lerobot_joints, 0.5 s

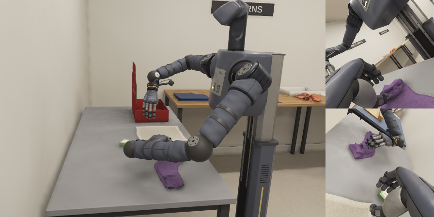R joints 51 87 -67 124 108 -50 -50, 367 -280 153, 0 0 -100, 26 97 0, 40, tips 15 19 124, 21 74 125, 4 75 126, -13 75 121, -28 76 110. L joints 44 21 -70 71 129 -93 -103, 332 -2 60, -55 -43 -72, 57 45 -69, 30, tips 15 -24 125, 21 -69 125, 4 -69 126, -12 -68 122, -28 -70 109. Torso joints 733. Base. Camera 581 1211 586, -17 -95 -25, -99 17 3
{"right_j1.pos": 51.2, "right_j2.pos": 87.1, "right_j3.pos": -67.2, "right_j4.pos": 124.0, "right_j5.pos": 107.6, "right_j6.pos": -50.4, "right_j7.pos": -50.2, "right_grip.pos": 42, "right_thumb_x.pos": 15.3, "right_thumb_y.pos": 19.0, "right_thumb_z.pos": 124.3, "right_index_x.pos": 21.2, "right_index_y.pos": 74.1, "right_index_z.pos": 125.3, "right_middle_x.pos": 3.7, "right_middle_y.pos": 74.7, "right_middle_z.pos": 125.5, "right_ring_x.pos": -12.6, "right_ring_y.pos": 74.7, "right_ring_z.pos": 121.3, "right_little_x.pos": -27.9, "right_little_y.pos": 76.4, "right_little_z.pos": 109.5, "left_j1.pos": 43.5, "left_j2.pos": 20.9, "left_j3.pos": -69.8, "left_j4.pos": 71.2, "left_j5.pos": 129.1, "left_j6.pos": -92.5, "left_j7.pos": -103.3, "left_grip.pos": 31, "left_thumb_x.pos": 15.0, "left_thumb_y.pos": -24.3, "left_thumb_z.pos": 124.6, "left_index_x.pos": 20.7, "left_index_y.pos": -68.9, "left_index_z.pos": 125.3, "left_middle_x.pos": 4.2, "left_middle_y.pos": -68.9, "left_middle_z.pos": 125.7, "left_ring_x.pos": -12.2, "left_ring_y.pos": -68.0, "left_ring_z.pos": 121.7, "left_little_x.pos": -27.6, "left_little_y.pos": -69.6, "left_little_z.pos": 108.9, "t1.pos": 732.7, "forward.pos": 0.0, "left.pos": 0.0, "turn_left.pos": 0.0}

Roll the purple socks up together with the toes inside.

{"right_j1.pos": 51.2, "right_j2.pos": 87.1, "right_j3.pos": -67.2, "right_j4.pos": 124.0, "right_j5.pos": 107.6, "right_j6.pos": -50.4, "right_j7.pos": -50.2, "right_grip.pos": 42, "right_thumb_x.pos": 15.4, "right_thumb_y.pos": 18.9, "right_thumb_z.pos": 124.3, "right_index_x.pos": 21.5, "right_index_y.pos": 74.1, "right_index_z.pos": 125.3, "right_middle_x.pos": 3.7, "right_middle_y.pos": 74.7, "right_middle_z.pos": 125.5, "right_ring_x.pos": -12.5, "right_ring_y.pos": 74.6, "right_ring_z.pos": 121.3, "right_little_x.pos": -27.7, "right_little_y.pos": 76.0, "right_little_z.pos": 109.3, "left_j1.pos": 50.2, "left_j2.pos": 25.9, "left_j3.pos": -73.5, "left_j4.pos": 90.2, "left_j5.pos": 119.0, "left_j6.pos": -81.8, "left_j7.pos": -88.9, "left_grip.pos": 29, "left_thumb_x.pos": 14.9, "left_thumb_y.pos": -25.8, "left_thumb_z.pos": 124.4, "left_index_x.pos": 20.7, "left_index_y.pos": -68.5, "left_index_z.pos": 125.2, "left_middle_x.pos": 4.3, "left_middle_y.pos": -68.3, "left_middle_z.pos": 125.5, "left_ring_x.pos": -12.2, "left_ring_y.pos": -68.5, "left_ring_z.pos": 121.8, "left_little_x.pos": -27.5, "left_little_y.pos": -70.1, "left_little_z.pos": 108.8, "t1.pos": 732.5, "forward.pos": 0.0, "left.pos": 0.0, "turn_left.pos": 0.0}
